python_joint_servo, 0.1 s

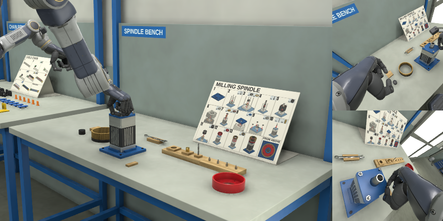R joints -9 31 -50 68 -12 -99 103, 478 -33 1007, 0 0 -100, 62 -78 0, 0, tips 17 36 106, 19 57 107, 7 44 66, -10 41 59, -22 40 54. L joints 76 38 -52 88 65 -86 -21, 462 352 1152, -8 -33 -94, -97 25 -1, 8, tips 18 -30 106, 18 -64 108, 6 -43 74, -10 -40 66, -21 -39 59. Torso joints 843. Base. Camera -478 -1222 1382, 70 68 -22, 70 -71 1
right.servo_j([-0.154, 0.548, -0.877, 1.188, -0.213, -1.727, 1.796])
right.gripper.move(0.000)
right.move_thumb(0.017, 0.036, 0.106)
right.move_index(0.019, 0.057, 0.107)
right.move_middle(0.007, 0.044, 0.066)
right.move_ring(-0.010, 0.041, 0.059)
right.move_little(-0.022, 0.040, 0.054)
left.servo_j([1.329, 0.667, -0.912, 1.543, 1.143, -1.497, -0.371])
left.gripper.move(0.008)
left.move_thumb(0.018, -0.030, 0.106)
left.move_index(0.018, -0.064, 0.108)
left.move_middle(0.006, -0.043, 0.074)
left.move_ring(-0.010, -0.040, 0.066)
left.move_little(-0.021, -0.039, 0.059)
torso.move(0.843)
base.move(0.000, 0.000, 0.000)

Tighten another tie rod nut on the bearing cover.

right.servo_j([-0.169, 0.558, -0.869, 1.164, -0.197, -1.742, 1.840])
right.move_thumb(0.020, 0.051, 0.097)
right.move_index(0.021, 0.043, 0.098)
right.move_ring(-0.011, 0.042, 0.059)
left.gripper.move(0.009)
left.move_thumb(0.018, -0.031, 0.107)
left.move_index(0.017, -0.064, 0.108)
left.move_middle(0.006, -0.044, 0.074)
left.move_ring(-0.010, -0.040, 0.065)
